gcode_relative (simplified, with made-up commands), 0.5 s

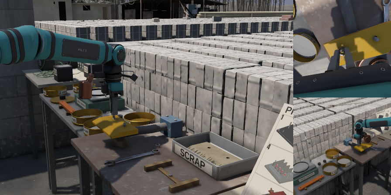R 661 368 127, 0 0 -100, -3 -100 0, 16. Camera 252 -833 511, 40 88 -25, 91 -42 -1

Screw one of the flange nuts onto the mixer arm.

G91 G1 X-0.1 Y0.3 Z-12.3 A0.0 B0.0 C0.0 S0.2
